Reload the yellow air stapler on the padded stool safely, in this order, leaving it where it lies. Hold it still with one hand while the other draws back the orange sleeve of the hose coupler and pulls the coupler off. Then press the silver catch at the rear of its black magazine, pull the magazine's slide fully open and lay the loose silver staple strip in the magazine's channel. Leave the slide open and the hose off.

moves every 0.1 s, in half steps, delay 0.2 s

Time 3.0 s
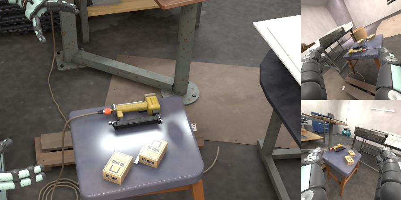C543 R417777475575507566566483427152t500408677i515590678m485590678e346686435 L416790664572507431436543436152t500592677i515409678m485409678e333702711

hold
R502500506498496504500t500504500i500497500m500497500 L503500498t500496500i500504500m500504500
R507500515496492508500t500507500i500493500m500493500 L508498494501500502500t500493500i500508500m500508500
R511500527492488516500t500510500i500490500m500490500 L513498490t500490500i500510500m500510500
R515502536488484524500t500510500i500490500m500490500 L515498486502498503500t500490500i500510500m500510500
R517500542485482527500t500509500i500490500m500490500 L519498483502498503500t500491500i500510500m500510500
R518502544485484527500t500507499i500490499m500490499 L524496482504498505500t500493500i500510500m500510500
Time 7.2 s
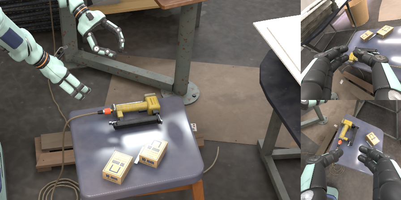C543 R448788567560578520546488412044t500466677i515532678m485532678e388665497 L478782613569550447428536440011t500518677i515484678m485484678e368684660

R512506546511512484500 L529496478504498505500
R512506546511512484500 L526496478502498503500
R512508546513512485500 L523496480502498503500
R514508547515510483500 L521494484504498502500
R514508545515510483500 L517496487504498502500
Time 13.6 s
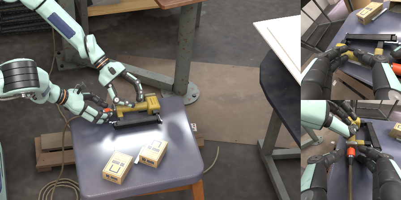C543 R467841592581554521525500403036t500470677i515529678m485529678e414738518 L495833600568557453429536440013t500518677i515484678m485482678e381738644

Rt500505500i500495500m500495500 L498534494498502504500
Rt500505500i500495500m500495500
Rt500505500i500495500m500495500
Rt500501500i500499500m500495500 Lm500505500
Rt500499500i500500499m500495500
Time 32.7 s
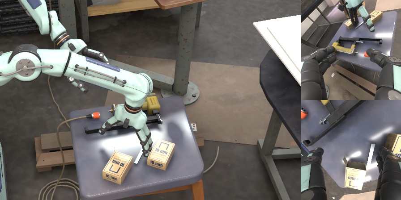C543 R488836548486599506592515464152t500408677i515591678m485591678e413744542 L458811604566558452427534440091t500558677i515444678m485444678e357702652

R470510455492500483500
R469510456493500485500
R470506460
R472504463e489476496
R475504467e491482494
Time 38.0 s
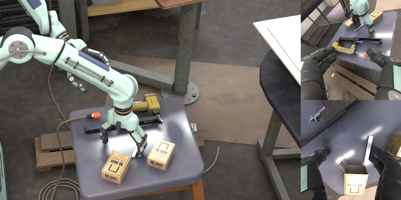C543 R486842549500600500593500464114t500429677i515566678m485566678e407733550 L458811604566558452428534440091t500558677i515444678m485444678e357702652

Rt500508500i500488500m500489500
Rt500508499i500489498m500489498
Rt500508500i500495500m500495500
Rt500509500i500496499m500496499
Rt500509500
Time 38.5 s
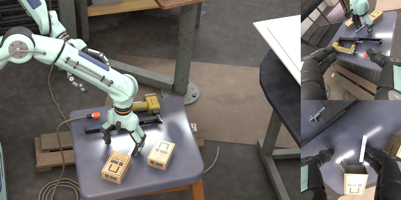C543 R486842549500600500593500464087t500440677i515549678m485550678e407733550 L458811604566558452428534440091t500558677i515444678m485444678e357702652

Rt500501500i500497499m500496499
Rt500507499i500493499m500492499
Rt500501500i500500499m500499500
Rt500502500i500501500m500501500
R501500502t500501499i500503500m500504500
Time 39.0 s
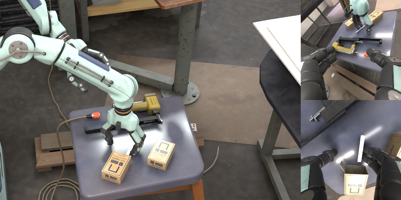C543 R486843549500600500593500464072t500450677i515544677m485544677e407733550 L458811604566558452428534440091t500558677i515444678m485444678e357702652

Rm500502500
R501498502
R501498504
R501498504
hold
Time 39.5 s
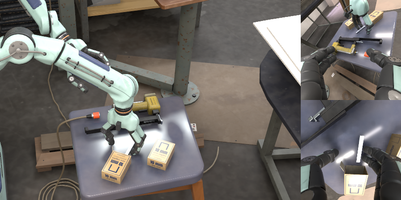C543 R487842550500600500593500464069t500453675i515545676m485545677e407733550 L458811604566558452428534440091t500558677i515444678m485444678e357702652

R501498502
R502500503
R501500504
hold
R501498504
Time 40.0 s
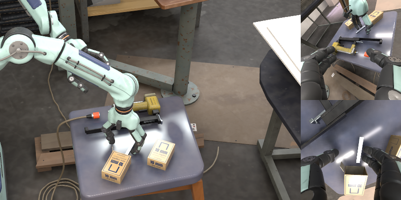C543 R487842550500600500593500464069t500453675i515545676m485545677e407734551 L458811604566558452428534440091t500558677i515444678m485444678e357702652

hold
hold
hold
hold
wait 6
R505500494502500496500t500503495i500497495m500497495
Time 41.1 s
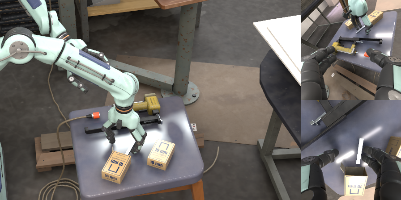C543 R487842551500600500593500464069t500453675i515545676m485545677e407734551 L458811604566558452427534440091t500558677i515444678m485444678e357702652

R509500488504500495500t500507489i500493489m500493489
R509500483505500494500t500509485i500491485m500491485
R511500482507500492500t500510488i500491489m500491488
R513500480506502491500t500508493i500491494m500491494
R514500482504502492500i500490498m500490498
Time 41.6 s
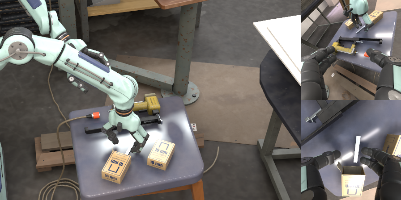C543 R489842549504600503593497464051t500462663i515536663m485536664e407732549 L458811604566558452427534440091t500558677i515444678m485444678e357702652

R509500486505500494500t500503500i500489500m500489500
R507498487504500495500t500503500i500495500m500495500
R505498494502500496500t500506501i500496500m500496500
R502502499
R499506498t500504500
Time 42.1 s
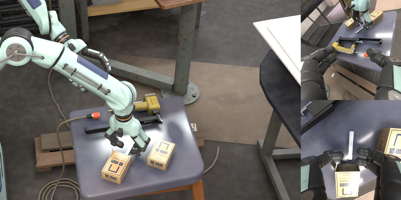C543 R492842545510599506593493463031t500470658i515523660m485524660e408730544 L458811604566558452427534440091t500558677i515444678m485444678e357702652

R499510498t500503500
R500514500t500501499i500498499m500498499
R501514502i500499500m500499500
R500512500t500501500
R500510500i500501500
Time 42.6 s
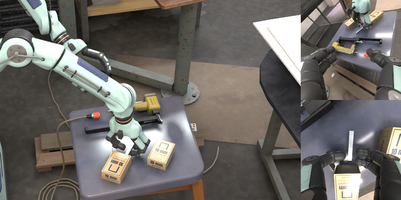C543 R492845544510599507593493464023t500476658i515521660m485521660e408731543 L458811604566558452428534440091t500558677i515444678m485444678e357702652

R500508500
hold
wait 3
R498502501
R500506500
R500508500
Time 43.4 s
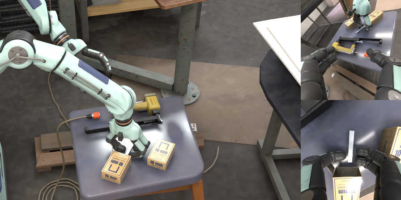C543 R492847544510599507593493464022t500477659i515522660m485521660e409732543 L458811604566558452427534440091t500558677i515444678m485444678e357702652

R500500500
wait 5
Rt500502500i500498500m500498500
Rt500505500i500495500m500495500
R500498500m500495500
Rt500504500i500495500m500495500
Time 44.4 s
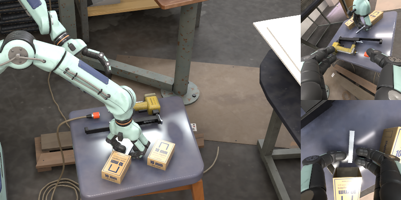C543 R492847545510599507593493464020t500478658i515521660m485520660e409732543 L458811604566558452428534440091t500558677i515444678m485444678e357702652

Rt500503500i500495500m500495500
Rt500503500i500495500m500495500
Rt500503500i500495500m500495500
Rt500498500i500499500m500501500
Rt500501499m500499499
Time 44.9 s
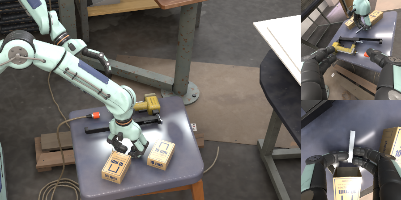C543 R492847545510599507593493464008t500483659i515514660m485513660e409732544 L458811604566558452428534440091t500558677i515444678m485444678e357702652

Rt500502498i500499499m500498498
hold
Ri500498499m500497499
hold
hold
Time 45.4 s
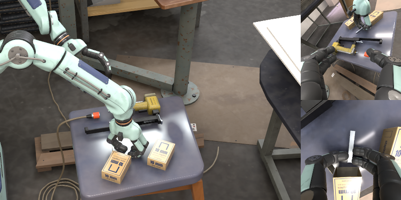C543 R492847545510599507593493464007t500483658i515513660m485513660e409732543 L458811604566558452427534440091t500558677i515444678m485444678e357702652

R501494502
R501490504
R504486509502500499500
R507486515503498498500t500502500
R510488523505498496500
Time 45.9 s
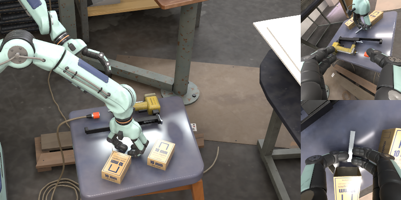C543 R492845545510599507593493464006t500484658i515512660m485512660e408732544 L458811604566558452428534440091t500558677i515444678m485444678e357702652

R513492527505498496500
R516496531505498496500t500502499i500498500m500498500
R515500533506496495500
R517502535506496495500
R518504534506498495500t500503499m500497499
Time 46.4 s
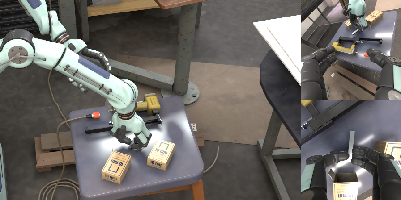C543 R495843552513598511593491465005t500484658i515512660m485511660e408732544 L458811604566558452428534440091t500558677i515444678m485444678e357702652

R515504533506498495500
R515502529506498495500
R509500518
hold
hold
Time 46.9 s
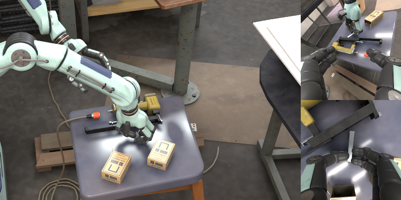C543 R500844561517597517594490467004t500484659i515511660m485511660e409735545 L458811604566558452428534440091t500558677i515444678m485444678e357702652

hold
R500498500504500505500
R498498501506504511500
R498498501507506515500
R498496504507506515500
R498496501505506514500
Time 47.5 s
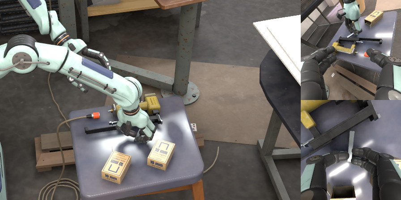C543 R500844561514597519594494465004t500484659i515511660m485511660e410737544 L458811604566558452428534440091t500558677i515444678m485444678e357702652

R498498501504504512500
hold
hold
hold
R502500506
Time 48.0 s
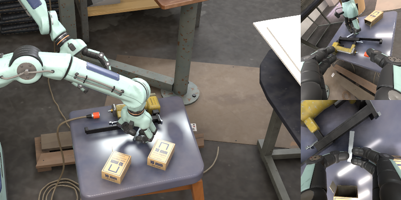C543 R499843562504597522592505462004t500484659i515511660m485511660e413745541 L458811604566558452427534440091t500558677i515444678m485444678e357702652

R503500510501500502500
R503500510
R504498509t500504497m500498499
R504498509
R504500509500502500500
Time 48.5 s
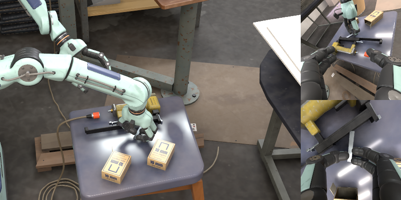C543 R500843564503597523592506462004t500484659i515511660m485511660e414747542 L458811604566558452427534440091t500558677i515444678m485444678e357702652

R506502508
R510500510500500497500
R512498509499500496500
R512498509499500496500
R512500506501500494500
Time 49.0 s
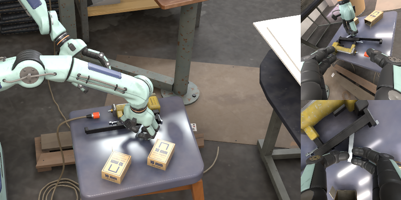C543 R502843566504597523592505461004t500485659i515512660m485511660e414750542 L458811604566558452427534440091t500558677i515444678m485444678e357702652

R512502506501500494500
R512502506501502494500
R514502505501502494500
R514500505501500494500
R514500505501500494500
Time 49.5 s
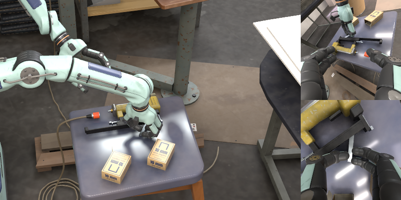C543 R505843568509597523592501460004t500485659i515512660m485511660e414751543 L458811604566558452428534440091t500558677i515444678m485444678e357702652

R514500505501502494500
R512500503501502494500
R507500502
hold
hold
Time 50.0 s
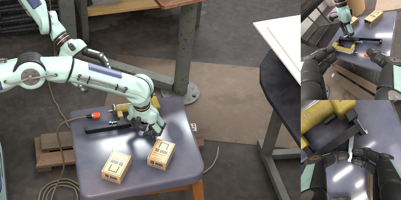C543 R508844569513596523591497460004t500485659i515512660m485511660e414752543 L458811604566558452428534440091t500558677i515444678m485444678e357702652

hold
Rt500502499i500499500m500499500
Rt500500499i500499500m500499500
Rt500499500i500501500m500501500
Rt500499500
Rt500499500i500502500m500502500
Rt500497500i500504500m500504500
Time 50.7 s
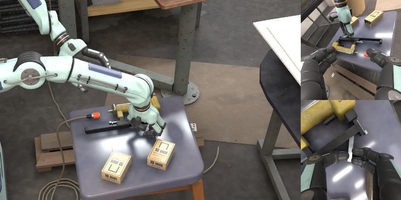C543 R509844569513596523591497460005t500484659i515511660m485512661e414752543 L458811604566558452427534440091t500558677i515444678m485444678e357702652

Ri500505500m500505500
hold
Ri500502500
hold
hold
